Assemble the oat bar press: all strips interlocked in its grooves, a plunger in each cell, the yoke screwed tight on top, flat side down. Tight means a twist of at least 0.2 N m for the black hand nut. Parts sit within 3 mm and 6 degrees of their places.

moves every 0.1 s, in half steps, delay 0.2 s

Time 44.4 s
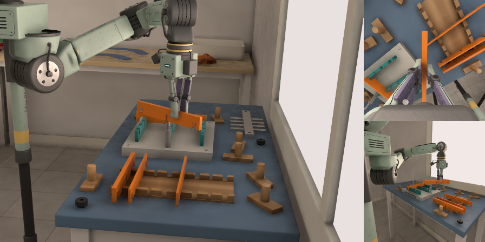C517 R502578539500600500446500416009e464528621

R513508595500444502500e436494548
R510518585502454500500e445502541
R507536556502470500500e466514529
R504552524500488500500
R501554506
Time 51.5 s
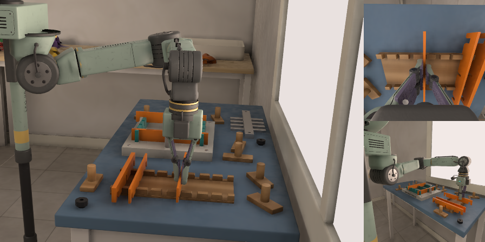C517 R505602493500600499400500508004e491545582

R502422586500462502500e464460572
R501442604500454500500e454468589
R502458612502446500500e446472593
R502470616502438502500e440478592
R503480618500434502500e434484590
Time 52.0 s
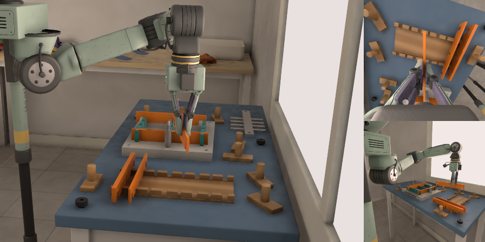C517 R505579515501600499403501475004e479532603

R503488622500432502500e428488587
R503494616502434502500e427490577
R503498618502432502500e422492571
R503502618502436500500e420496566
R503512620500438500500e419504562
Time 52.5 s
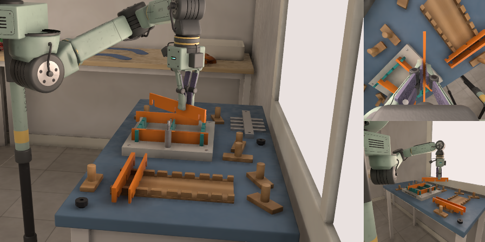C517 R505574546500600499436500423004e460529626

R503522618500440500500e421508555
R502538608502450502500e432516546
R500558592502462502500e445526537
R502564564502476500500e462530528
R501556532500488500500e483526516
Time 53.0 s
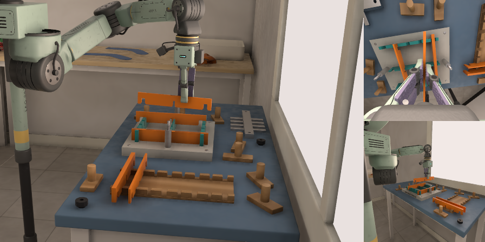C517 R506579575500600499480499402004e443531638

R501538510
R500516502
hold
hold
hold
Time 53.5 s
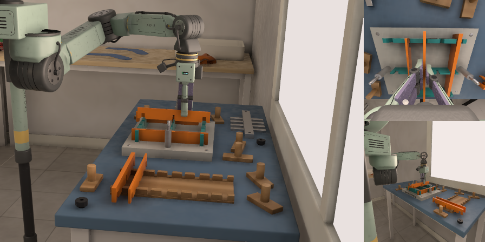C517 R506591584499600499492499400004e437537643

R500480500
R498462500
R488472501
R480490500
R484500499
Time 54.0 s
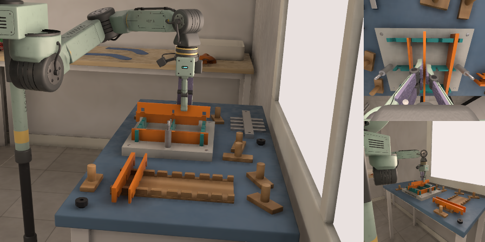C517 R506586584500600499492499400004e437536642

hold
R500500500
hold
hold
R500502500
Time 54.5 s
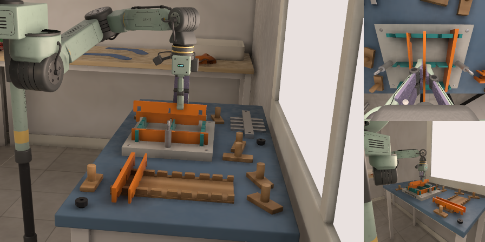C517 R503586584500600499492499400004e435535643

R500504500
R500508500
R500510500
R500512500
R500510500
R500510500e498498500
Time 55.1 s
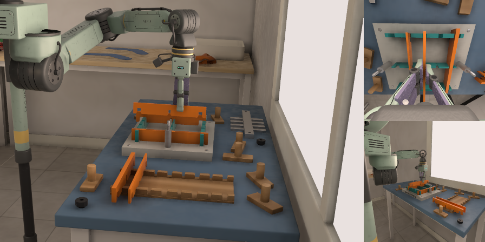C517 R503588584499600500492500400004e435536643

R500512500
R500512500
R498512500
R498510500
R500510500
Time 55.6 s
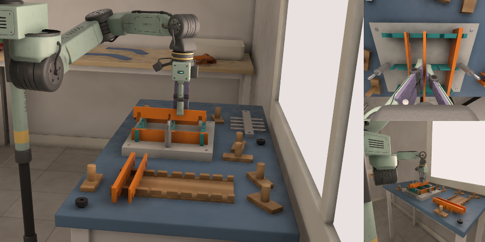C517 R503591584500600500492499400004e435537643

R502510500
R500512500
R500512500
R500512500
R500510500
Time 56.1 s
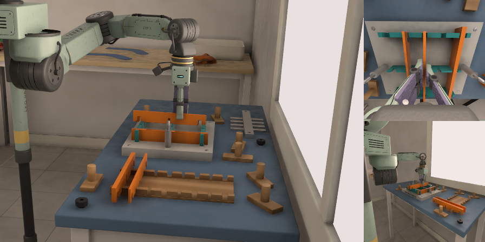C517 R503594584500600500492500400004e435538644

R500510500
R500508500
hold
hold
R500500500500500500511
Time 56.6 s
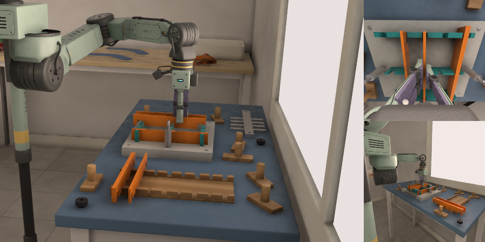C517 R503597584500600499492499400004e435540644

hold
hold
hold
R500500500
R500486500
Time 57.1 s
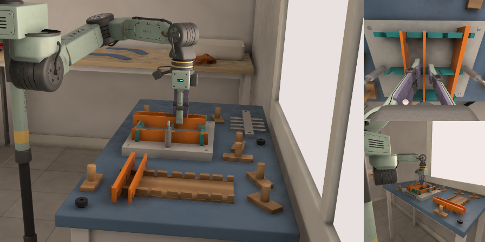C517 R503597584500600499492499400017e435540644

R500466500
R500452500e495474494
R500448500e497470492
R500454500e497476494
R500462500
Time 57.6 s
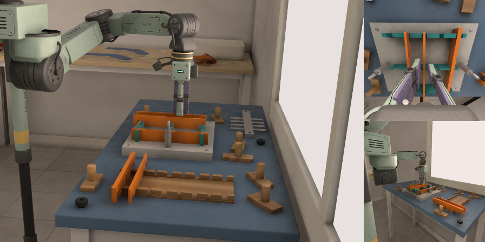C517 R503588584500600500492499400017e435535643

R500478500
hold
hold
hold
hold
R510516499
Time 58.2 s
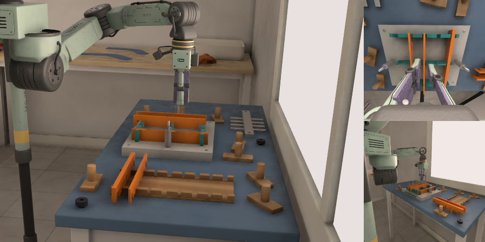C517 R503582584500600500492499400017e435533642

R518532500
R514540501
R504540500
R500540500e502512502
R500538500
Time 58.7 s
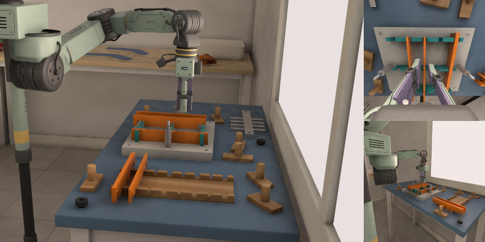C517 R505589584499600500492499400017e437536642

R500528502
R500520500500500498483
R500510500
hold
hold
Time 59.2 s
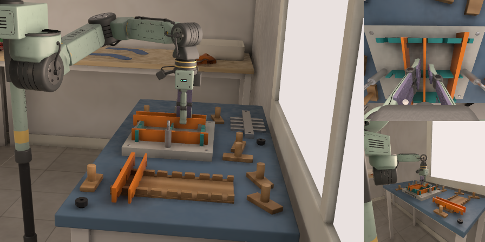C517 R505597584500600500492500400012e437540643

hold
hold
hold
hold
hold
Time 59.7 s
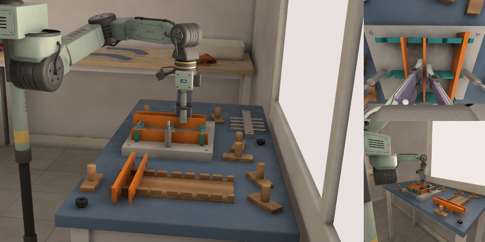C517 R505597584500600500492500400004e437540644

R504498500
R508496499
R512496499
R512498497
R510500497
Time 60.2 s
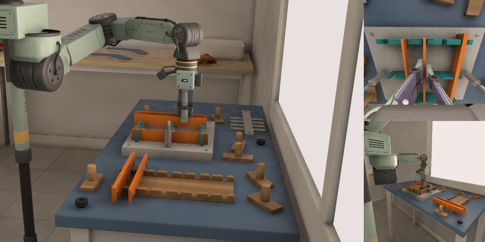C517 R507597584500600500492500400004e438540643

R506500499
hold
hold
R500500500
R500504500
R500508500
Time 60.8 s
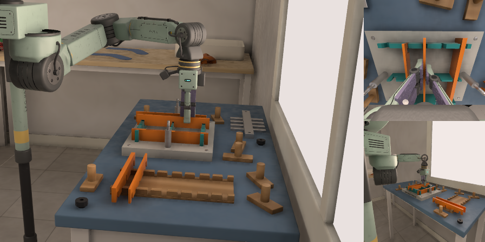C517 R508596584500600500492500400004e439540642

R500512500
R500512500
R500512500
R500510500
R500510500
